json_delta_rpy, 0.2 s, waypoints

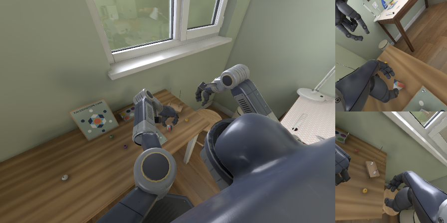R 347 -480 923, 0 0 -100, 94 -35 0, 23, tips 15 28 125, 24 66 125, 7 66 125, -10 40 66, -21 39 59. L 399 -302 812, 0 0 -100, 30 95 0, 35, tips 15 -22 124, 24 -72 125, 6 -72 125, -10 -40 66, -21 -39 60. Base. Camera 96 -53 1327, 55 -42 -72, -61 -79 0

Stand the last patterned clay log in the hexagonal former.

{"right": {"position": {"x": 0.0, "y": -0.1, "z": -0.1}, "thumb": {"thumb_x": 0.0, "thumb_y": -0.8, "thumb_z": 0.0}, "index": {"index_x": -0.1, "index_y": -0.2, "index_z": -0.1}, "middle": {"middle_x": 0.0, "middle_y": 0.1, "middle_z": 0.0}, "ring": {"ring_x": 0.0, "ring_y": -0.1, "ring_z": 0.0}, "little": {"little_x": 0.1, "little_y": 0.6, "little_z": -0.6}}, "left": {"position": {"x": 0.2, "y": -0.4, "z": -11.8}, "grip": 0.27, "thumb": {"thumb_x": 0.0, "thumb_y": -5.0, "thumb_z": 0.0}, "index": {"index_x": 0.0, "index_y": 5.0, "index_z": 0.0}, "middle": {"middle_x": 0.0, "middle_y": 4.0, "middle_z": 0.0}, "ring": {"ring_x": 0.0, "ring_y": 0.1, "ring_z": -0.1}, "little": {"little_x": 0.6, "little_y": -0.2, "little_z": -0.5}}}
